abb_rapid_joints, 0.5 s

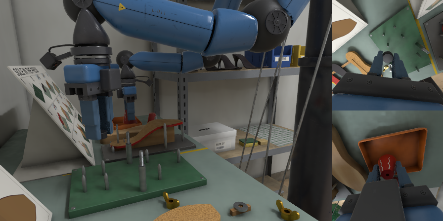R joints 12 13 82 0 -95 -18, 505 -307 872, 0 0 -100, 10 -99 0, 43. L joints -6 27 77 0 -104 149, 593 166 961, 0 0 -100, -60 -80 0, 26. Torso joints 787. Base. Camera 561 589 1083, -22 -95 -21, -97 23 -3
T_ROB_R: MoveAbsJ [12.1,12.6,82.3,-0.1,-95.1,-17.9], vmax, fine, tool0;
T_ROB_R: g_MoveTo 42.8;
T_ROB_L: MoveAbsJ [-5.6,27.0,76.8,-0.1,-103.7,149.0], vmax, fine, tool0;
T_ROB_L: g_MoveTo 25.9;
Set_torso [786.7];
Set_base [0.0,0.0,0.0];

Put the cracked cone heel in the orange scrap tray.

T_ROB_R: MoveAbsJ [12.0,12.9,78.0,-0.1,-91.0,-17.8], vmax, fine, tool0;
T_ROB_R: g_MoveTo 55.8;
T_ROB_L: MoveAbsJ [-5.6,27.1,76.6,-0.1,-103.7,149.1], vmax, fine, tool0;
T_ROB_L: g_MoveTo 0.0;
